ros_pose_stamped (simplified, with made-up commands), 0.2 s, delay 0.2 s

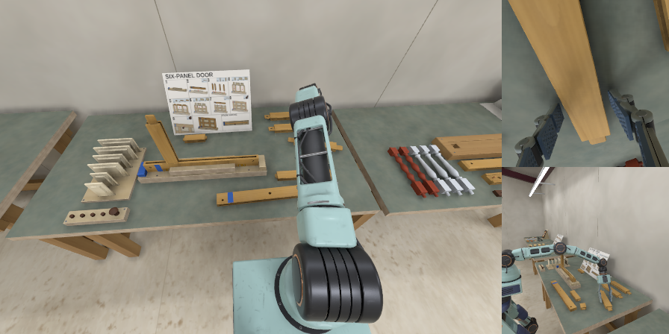R 659 -275 28, -13 -40 -91, 95 -30 0, 67. Base. Camera -6 129 727, 61 -5 -79, -8 -100 0
pose: {position: {x: 0.6589, y: -0.2754, z: 0.0277}, orientation: {x: 0.788, y: 0.576, z: -0.175, w: 0.129}}
gripper: {position: 0.0665}
base: {forward: 0.0000, left: 0.0000, turn_left: 0.000}

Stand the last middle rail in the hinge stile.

pose: {position: {x: 0.6591, y: -0.2755, z: 0.0280}, orientation: {x: 0.789, y: 0.576, z: -0.173, w: 0.130}}
gripper: {position: 0.0365}
base: {forward: 0.0000, left: 0.0003, turn_left: 0.000}
